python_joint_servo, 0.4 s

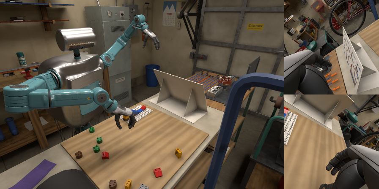R joints 118 49 -112 109 90 -44 17, 516 -154 138, 0 1 -100, 71 70 0, 32, tips 15 23 125, 24 70 126, 6 70 125. L joints 40 108 12 99 109 -94 12, 347 478 408, 0 0 -100, -100 0 0, 96, tips 15 12 123, 21 -106 124, 4 -106 125. Torso joints 294. Base. Camera 909 -708 657, -42 79 -45, 88 47 1
right.servo_j([2.053, 0.863, -1.947, 1.902, 1.576, -0.764, 0.292])
right.gripper.move(0.032)
right.move_thumb(0.015, 0.023, 0.125)
right.move_index(0.024, 0.070, 0.126)
right.move_middle(0.006, 0.070, 0.125)
left.servo_j([0.705, 1.887, 0.214, 1.725, 1.903, -1.642, 0.213])
left.gripper.move(0.096)
left.move_thumb(0.015, 0.012, 0.123)
left.move_index(0.021, -0.106, 0.124)
left.move_middle(0.004, -0.106, 0.125)
torso.move(0.294)
base.move(0.000, 0.000, 0.000)

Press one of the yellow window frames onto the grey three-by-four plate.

right.servo_j([2.015, 0.920, -1.942, 1.688, 1.568, -0.799, 0.282])
right.gripper.move(0.023)
right.move_thumb(0.016, 0.029, 0.123)
right.move_index(0.024, 0.066, 0.125)
right.move_middle(0.006, 0.066, 0.124)
left.servo_j([0.706, 1.885, 0.212, 1.726, 1.901, -1.643, 0.214])
